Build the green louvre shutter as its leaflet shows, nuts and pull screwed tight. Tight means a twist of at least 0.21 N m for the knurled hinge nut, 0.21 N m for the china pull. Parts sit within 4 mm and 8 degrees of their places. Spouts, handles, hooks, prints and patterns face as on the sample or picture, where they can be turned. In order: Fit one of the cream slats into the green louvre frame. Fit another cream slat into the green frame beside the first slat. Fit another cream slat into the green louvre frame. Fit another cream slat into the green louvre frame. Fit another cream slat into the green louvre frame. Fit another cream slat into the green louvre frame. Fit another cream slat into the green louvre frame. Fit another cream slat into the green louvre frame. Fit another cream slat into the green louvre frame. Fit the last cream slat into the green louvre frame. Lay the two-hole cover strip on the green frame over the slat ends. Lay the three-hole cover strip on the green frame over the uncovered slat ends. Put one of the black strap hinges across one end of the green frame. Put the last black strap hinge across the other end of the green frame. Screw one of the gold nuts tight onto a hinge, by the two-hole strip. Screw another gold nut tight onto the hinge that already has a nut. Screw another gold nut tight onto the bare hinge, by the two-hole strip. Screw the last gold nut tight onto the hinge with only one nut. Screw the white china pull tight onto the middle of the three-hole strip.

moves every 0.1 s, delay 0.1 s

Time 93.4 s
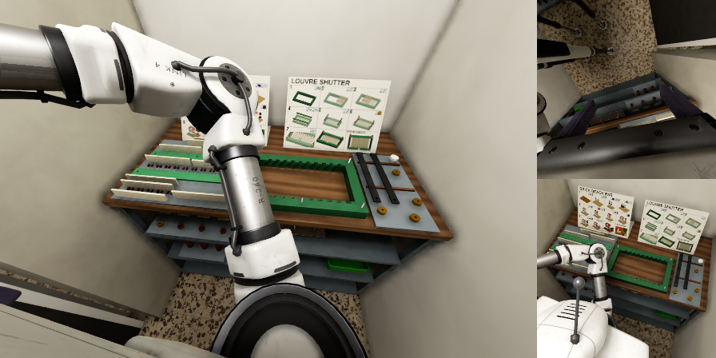C546 R422556262501600500402500521110e483530320

hold
R500500499
R500500495498501500500
R499500488494503500500
R498499479489505501500e501500500
R498497470485507500500e502499500
R499493462481510499500e501499500
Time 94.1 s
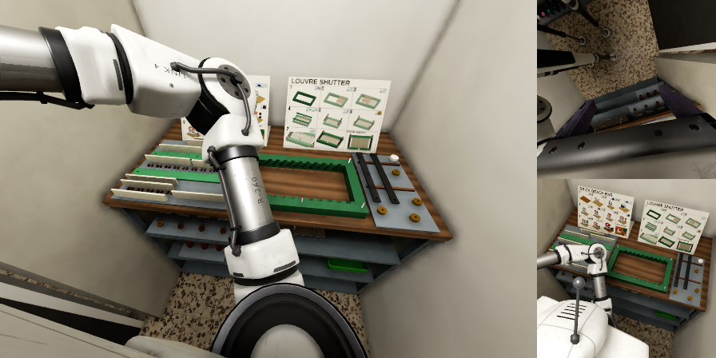C546 R421556256500599490403502526110e484530319

R499489454477513498500e500501501
R498482448472515496500e500501501
R499474443469518493500e500501501
R498465441466520489500e500501501
R497456442463522485500e501502501
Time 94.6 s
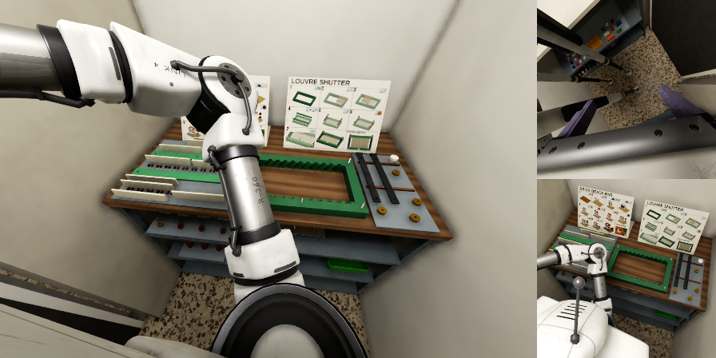C546 R421549234500588453412522542110e483530319

R494445446460524480500e501502501
R491436452458525475500e501502502
R486429461457525471500e500502502
R480426473457525467500e500503502
R473426485457524463500e500503502
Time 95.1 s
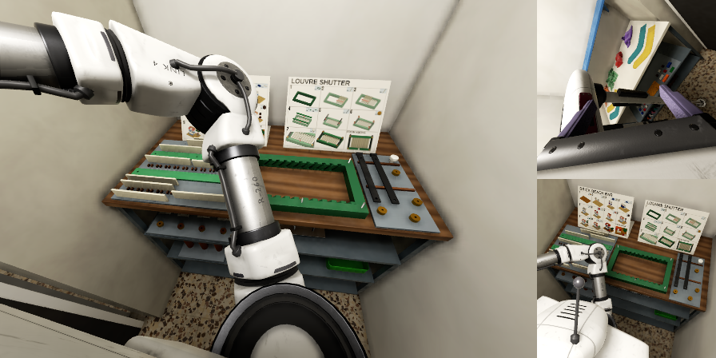C546 R418522208494541409450578538110e483530319

R467430498457522460500e500502501
R462437509457520459500e500502501
R459447519458518459500e500503502
R457458527459517459500
R456470532461515460500
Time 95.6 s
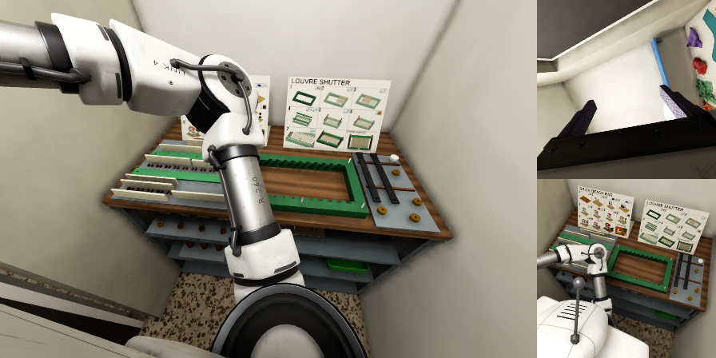C546 R399487208462482409527592470110e483530319

R458482534464513462500
R461492534467512465500
R466500532470511469500
R472506529474510473500
R477510525478508477500
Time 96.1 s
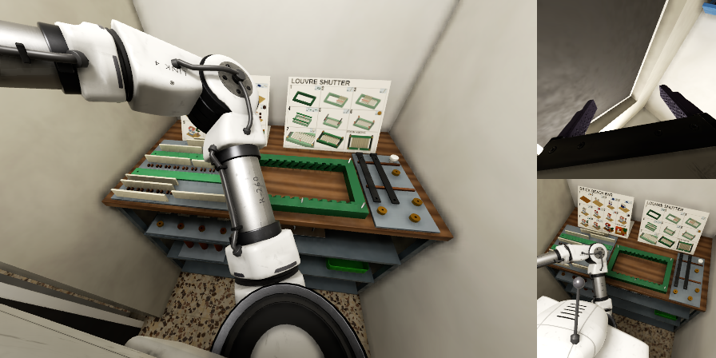C546 R379481224429471436556531423110e483531320

R483510520482507481500
R488509515486505485500
R492507509491503490500
R496504505496502495500
hold
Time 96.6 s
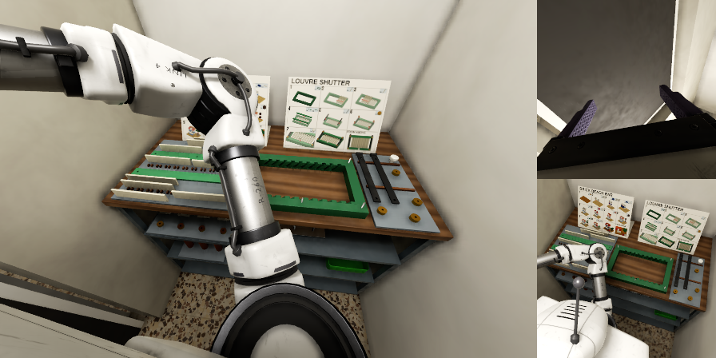C546 R372485232417478449553496415110e483531320

hold
hold
R499500501499501499500
R496503505496502496500
R493508510491503491500
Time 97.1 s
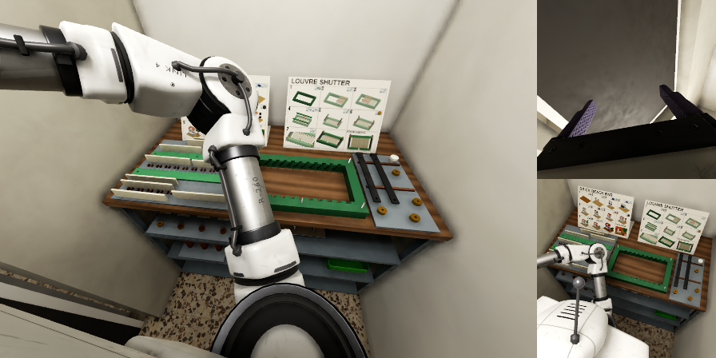C546 R371486233415480452551492414110e483530320

R489515516486505485500
R487523520481508479500
R487532524476511473500
R489542527472513469500
R494552528470516465500
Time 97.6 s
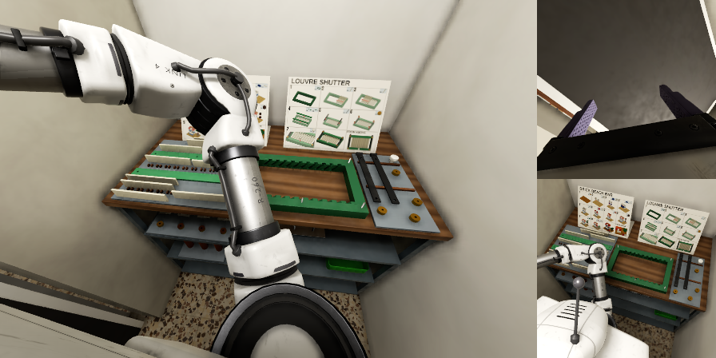C546 R366496242406498467530452417110e483531320

R503561527469519462500
R514567524470521459500
R525570521471523457500e500499499
R537569517473525457500e499500500
R548565513477526457500e499500500
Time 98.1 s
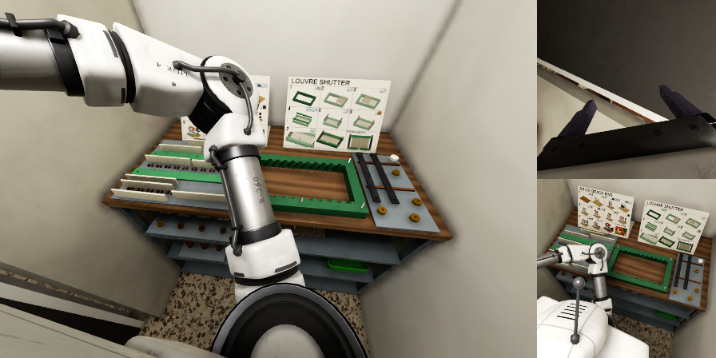C546 R372528255415552488458421456110e484530320

R557557509482525457500e499499499
R562547507486524459500e499499499
R564536505491522462500e499499499
R562525505495519466500e499498499
R556516504498516470500e499499499
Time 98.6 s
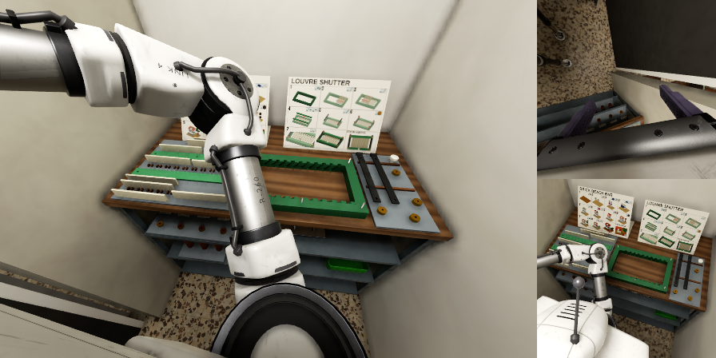C546 R401553259465594496406465503110e484530320

R547509505500513475500e499499499
R537505504501509481500e499499499
R526501503501506486500e499499499
R514500502501503492500e499500499
R505500501
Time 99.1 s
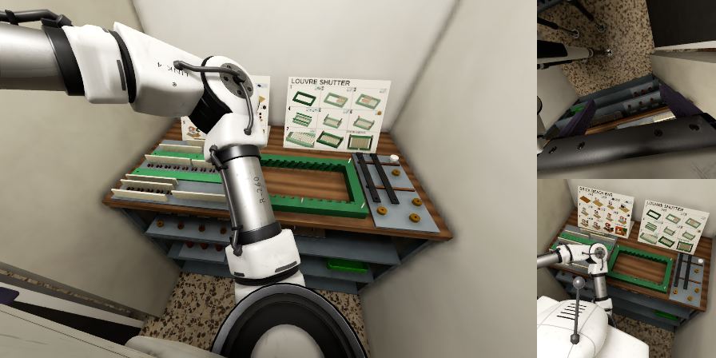C546 R421556262499600500402499521110e484530320

hold
R500500500500500500500
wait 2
B504501500
B515504500
B531508500
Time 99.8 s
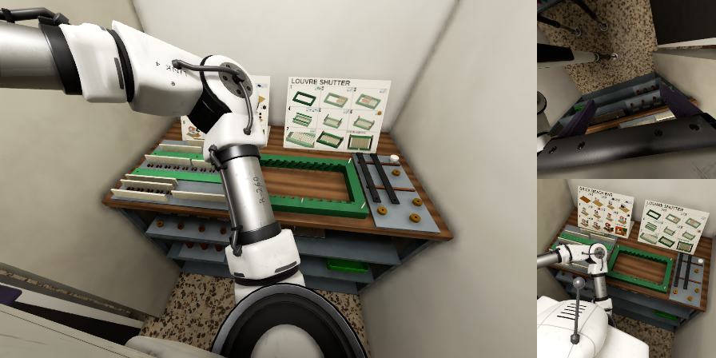C546 R422556262500600500402500521110e484530320

B546512499
B555514499
B559515499
B557514500
B551513500
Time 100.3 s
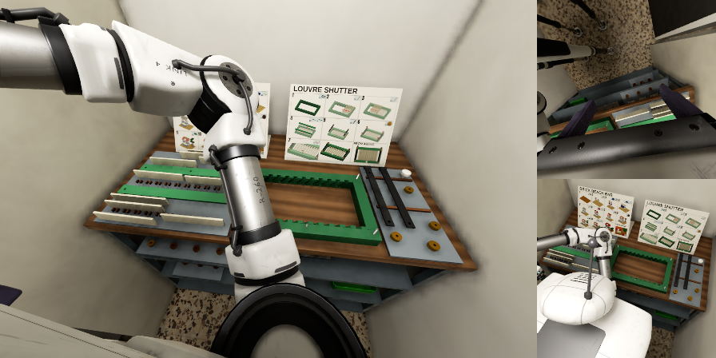C546 R422556262500600500402500521110e484530319

B540510500
B525507499
hold
hold
hold
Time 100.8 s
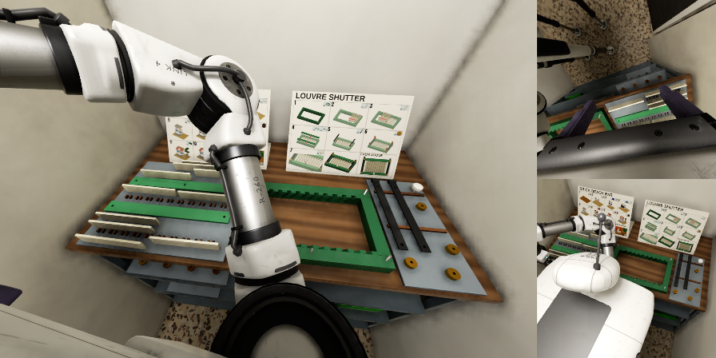C546 R422556262500600500402501521110e484530319

hold
hold
hold
hold
R500501500
R500506500e500506500
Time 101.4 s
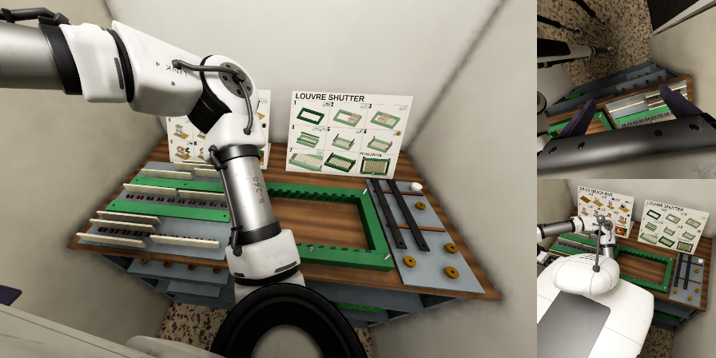C546 R422556262500600500402500521110e484530319

R500513500e500513500
R500521500e500520500
R500527500e500524501
R500528500e500525502
R500523500e500522501
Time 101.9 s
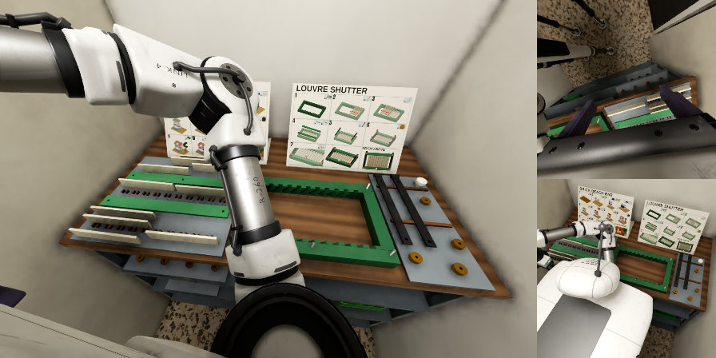C546 R422558262501600500402500521110e484529320

R500519500e500520500
R500520500e500520500
R500520500e500520500
R500520500e500520500
R500519500e500520499
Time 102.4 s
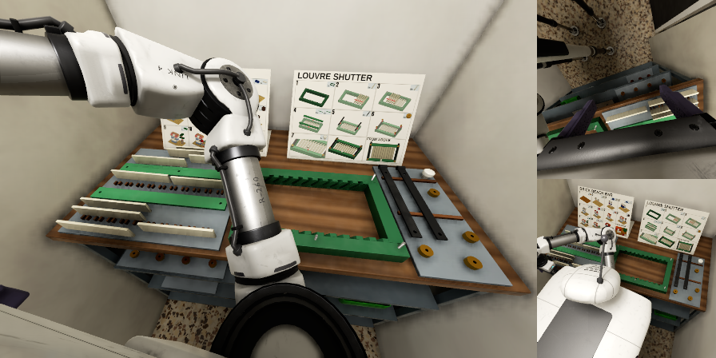C546 R422558262500600500402500521110e484531320

R500515500e500519498
Re500512498
hold
R500500500
hold
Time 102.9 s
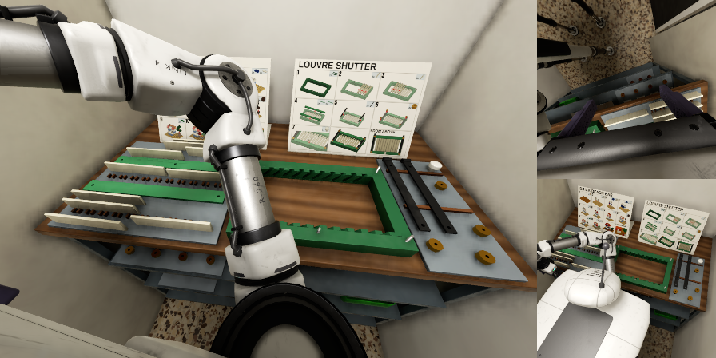C546 R422556262500600500402500521110e484530319

hold
R500500500
R501500502500500500460
R503501508500499500460
R506502518500497500460
R510503530500492500500
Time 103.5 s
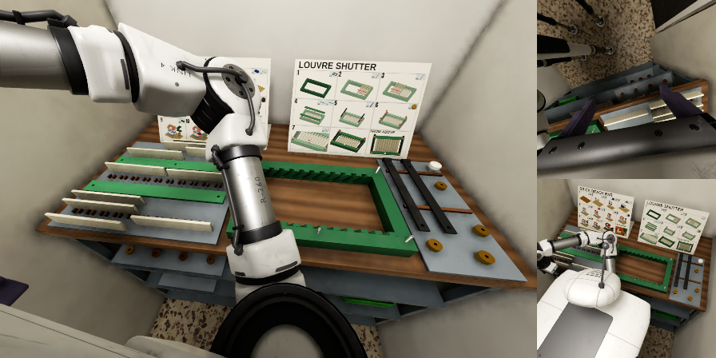C546 R422556264500600500402500520105e485531320

R514504542500486500460
R518505553500481500460e531524519
R520505559500478500460e543516514
R521505561501476500464e553504506
R520506557501478500500e548501501
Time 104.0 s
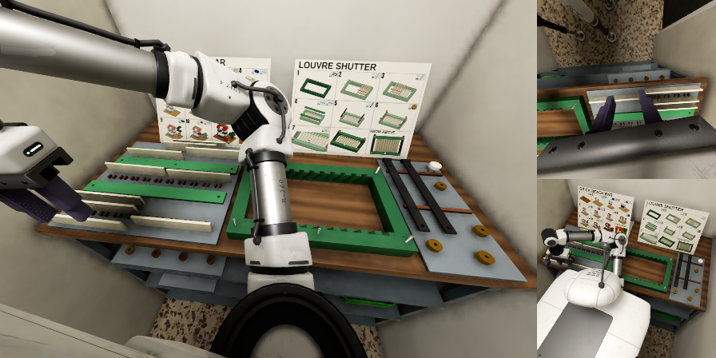C546 R431559291500600500401500487025e503541329

R518505551500481500500e541499498
R514504540500486500500e531497496
R509502528e521495495
R505501515501497500500e511495496
hold
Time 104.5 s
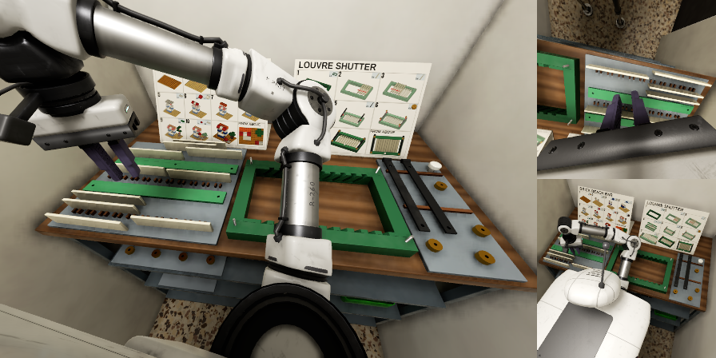C546 R437560309500600500406500467018e518540327

hold
hold
R500500500
R500500501
R502500506500499500500
R504500512500497500500
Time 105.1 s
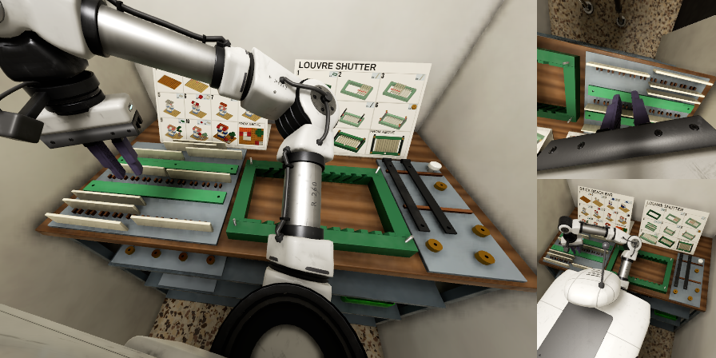C546 R437561310500600500406500466018e518540327

R507500522500489500500e509501499
R509501529500480500500e512501498
R511503535500473500500e515500497
R512506538500468500500e515502497
R513510539501466500500e514505499
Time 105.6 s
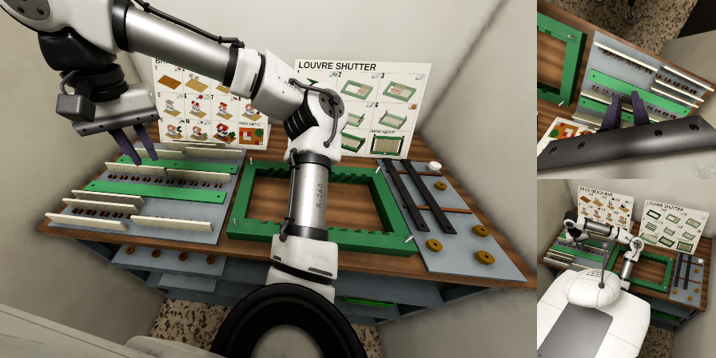C546 R441561323500600499420499440018e524541327

R512515537501465500500e512509501
R510522532501465500500e512511502
R509528527500466499500e511512502
R507532520500468499500e512511501
R504533515500472500500e510515503
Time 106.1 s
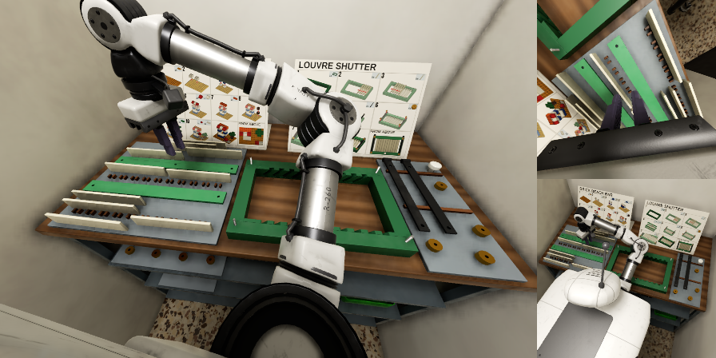C546 R446571340500600500468500405018e530547327

R503527509501481500500e507514503
R502520506501491500500e506506500
R501510503e504499498
R500504501500499500500e502498499
R500500500
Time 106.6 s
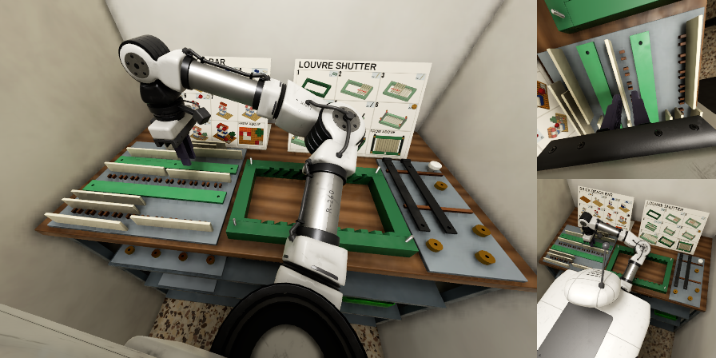C546 R447582344500600500490500401018e533549328

hold
hold
R500500500
R500501500
R501505502
R502511505
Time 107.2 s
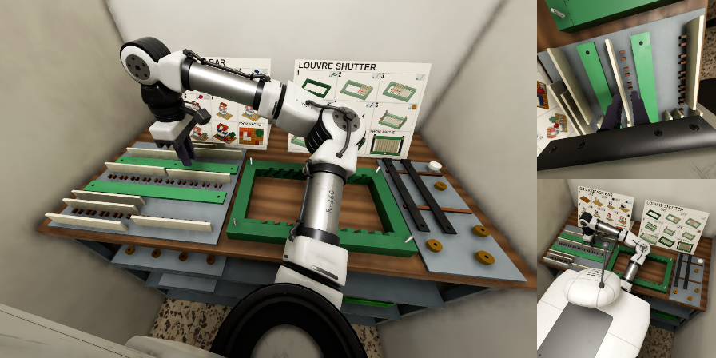C546 R447583344500600500491500400018e533550328

R503520508
R503526509500501500500
R502526507
R501520504e504509501
R500516501e504505500
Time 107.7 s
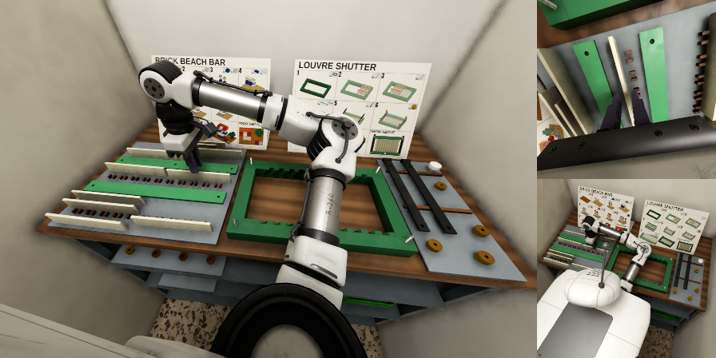C546 R448594347500600500490500401018e535556329

R501512500
R500508500
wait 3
R500500500500500500482
hold
hold
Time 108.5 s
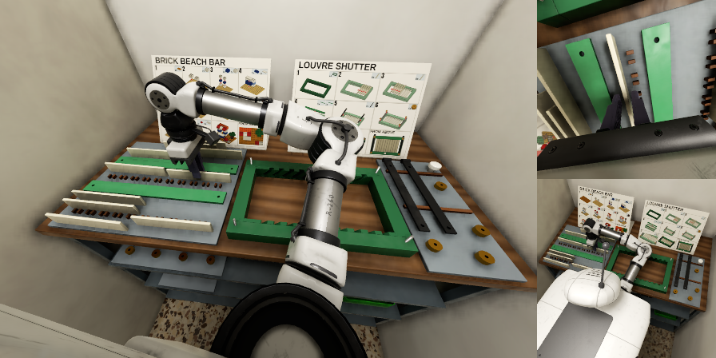C546 R449597347500600500490500401018e536557329

hold
hold
hold
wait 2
R500494500
R500486500
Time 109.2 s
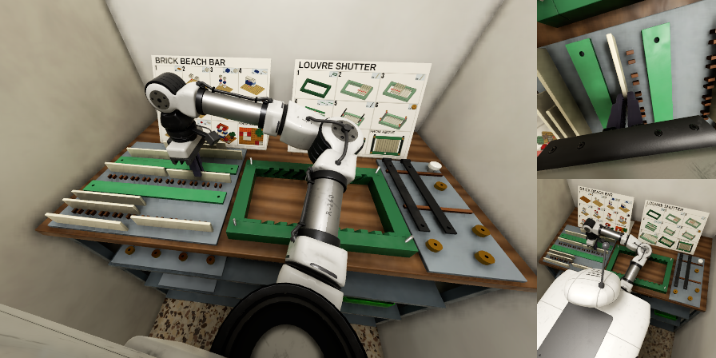C546 R449597347500600500490500401006e536557329

R500474500
R502466500
R511464497499501500500e506483492
R524470495498504500500e517485488
R541479491496509501500e534492482
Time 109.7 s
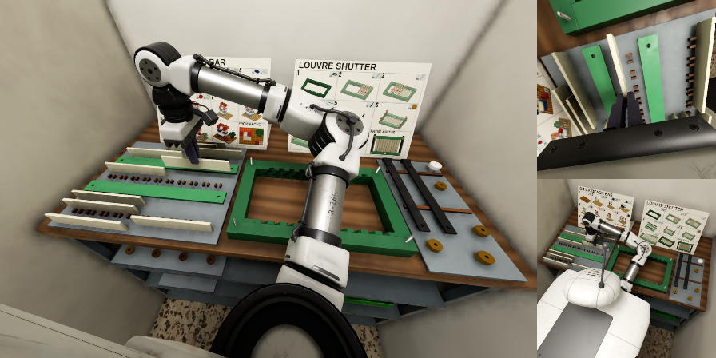C546 R451583347500600499489499401006e535552328

R554487488494515501500e548488471
R561495485491520502500e555491464
R563498484490523503500e556499461
R563500484489525504500e555511460
R563500485490525505500e551514457
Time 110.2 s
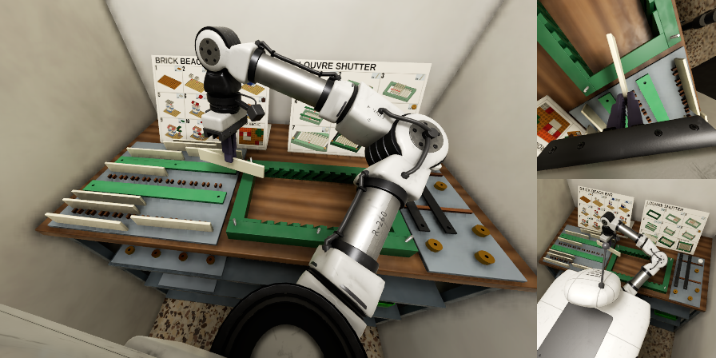C546 R482578340493599486456485412006e564549309

R563500485490525505500e548510450
R563500485491525506500e544501440
R562499485491525507500e539503438
R561499486492524508500e533511441
R561499487493524508500e528518445
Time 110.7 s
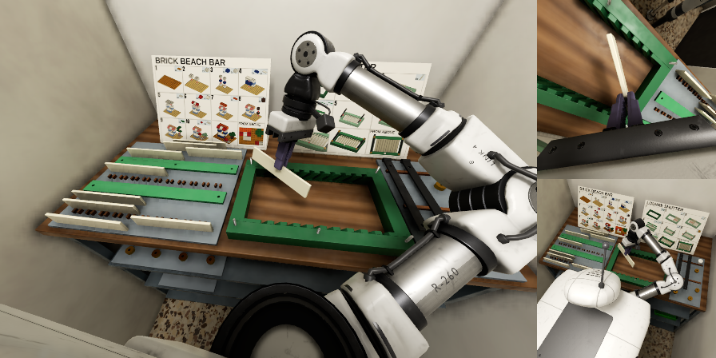C546 R511578333476595478428467439006e582552287

R562499488494525508500e523520446
R561499488494525509500e518519447
R561500488495524509500e513517449
R561500489496524510500e510519450
R562500489497524510500e506517455
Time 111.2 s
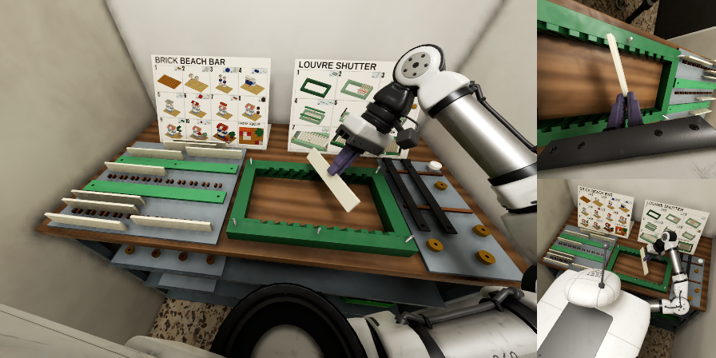C546 R545577327450586486416449481006e594563254

R562504490498523510500e504520460
R559509490499521508500e502519466
R550517491500516506500e501519474
R539524493500510504500e500518481
R523523496
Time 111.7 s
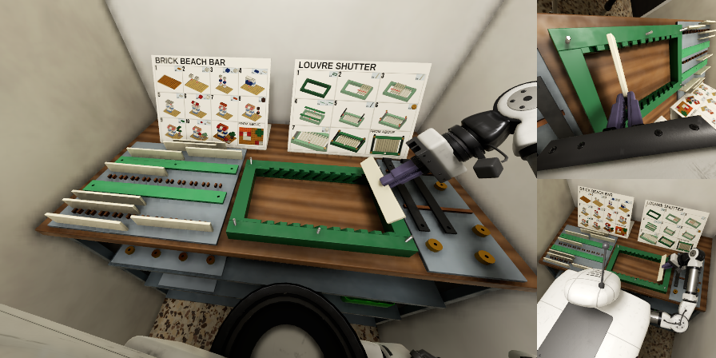C546 R572583323437578503423437508006e595573238

R511517498500502500500
R503509500
hold
hold
hold
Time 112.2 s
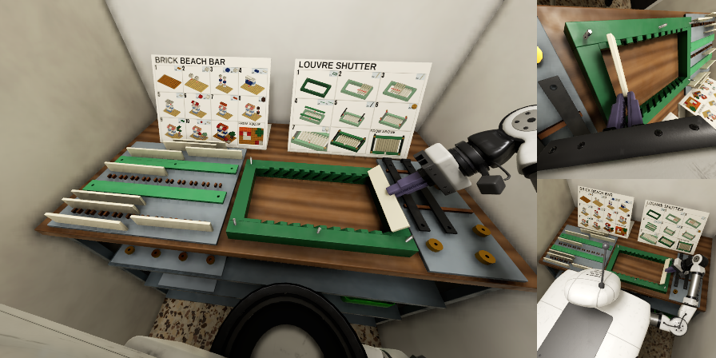C546 R575588322437578504423437509006e595576237

R499501500
R499503500
R499505500499499500500
R500506500
R500506502e500499501
R500506503e500495500
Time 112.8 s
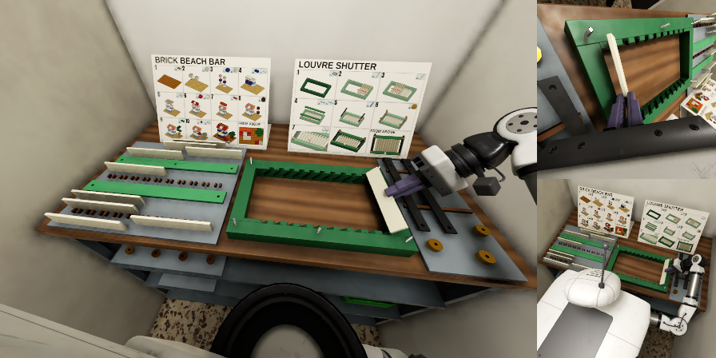C546 R574590323437578503423437509006e596576237

R499505503e499491497
R498505502501499500500e499492496
R498506501
R497505500501500499500
R496505500
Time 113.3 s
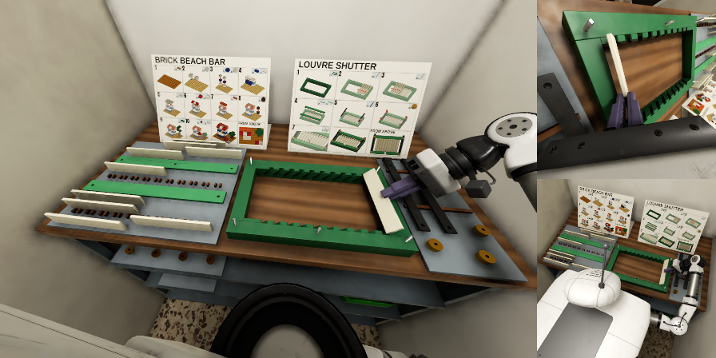C546 R573593324437578503423437508006e595574236

R497505500
R496505500500500501500
R496505500
R496505500500501502500
R496504501501501502500
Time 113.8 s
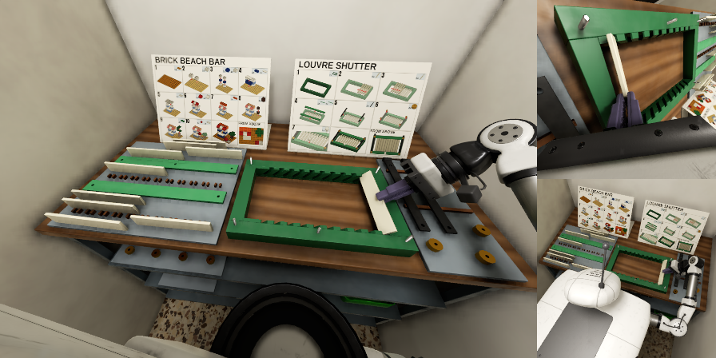C546 R571595324436577504423436508006e595576235

R496505501
R496504500500500501500
R496504500500500502500
R496504500
R496505500501500502500
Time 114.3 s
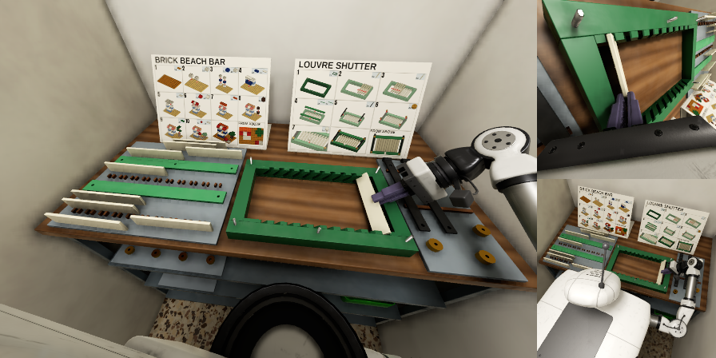C546 R569597324434575505425434507006e595579234

R496504500501501502500
R497503500
R499501500500500501500
hold
hold
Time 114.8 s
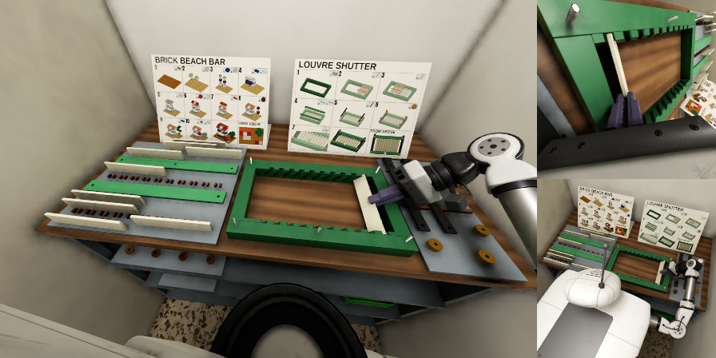C546 R568598324432573506427432507006e595581234

R500500500500500500510
R500500500500500500504
hold
hold
hold
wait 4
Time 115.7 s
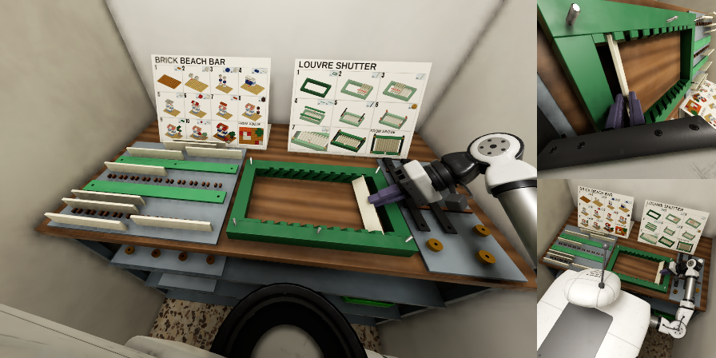C546 R568598324432573506427432507010e595581234

R503496500
R506490499e501491501
R502480499e500485502
R493472497500498499500e500481502
R477467495500493497500e500478506
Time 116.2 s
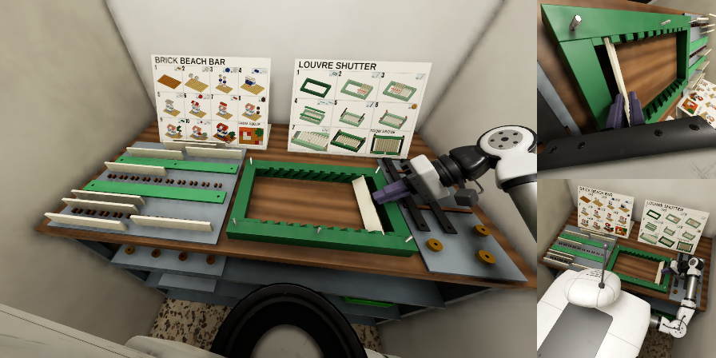C546 R568591323432573505427432507010e595576234

R461466492500488494508e500475511
R448474490500482491500e499474516
R441484489501477489500e499476521
R437493488502475489500e499481527
R437498488503474489500e498480531
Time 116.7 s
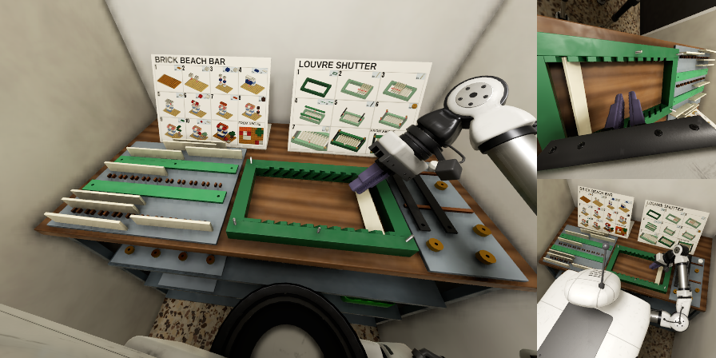C546 R543580318446583487419445481018e595564243

R437501488504475489500e496480536
R437501490505475490500e493478542
R436501490506475490500e489476547
R436501491507474491500e484474552
R436501491508474491500e478472556
